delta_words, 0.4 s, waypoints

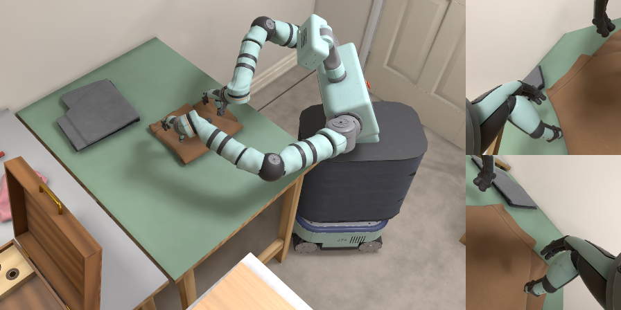R -64 1307 1280, -11 99 12, -70 -16 70, 57, tips 13 4 105, 18 74 105, 4 74 105. L -197 1307 1149, -11 99 12, 70 16 -70, 58, tips 12 -4 104, 17 -74 105, 3 -75 105. Base. Camera 1392, 1 78 63, 100 -1 0

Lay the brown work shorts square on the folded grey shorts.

R left 1 away 1 tipaway 0 close 1t500500500i500500500m500500500 L left 1 away 1 tipaway 0 open 1t500500500i500500500m500500500 B439569473
